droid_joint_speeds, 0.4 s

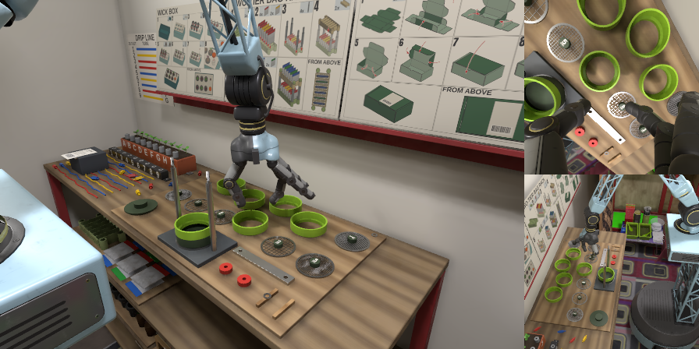R joints -8 36 3 119 -9 20 65, 637 105 906, 9 -1 -100, 70 -71 7, 58, tips 0 -48 176, 30 119 162, 0 34 178, -30 123 158. Torso joints 556. Base. Camera 81 -400 1275, 69 62 -38, 66 -75 -2

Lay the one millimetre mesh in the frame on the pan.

[0.37, 0.19, 0.03, -0.22, 0.10, -0.03, -0.18, 0.80, 0.000, 0.033, 0.000, 0.000, 0.000, 0.000, 0.000, -0.018, 0.000, 0.000, 0.000, 0.000, 0.000, 0.000, 0.000, 0.000]
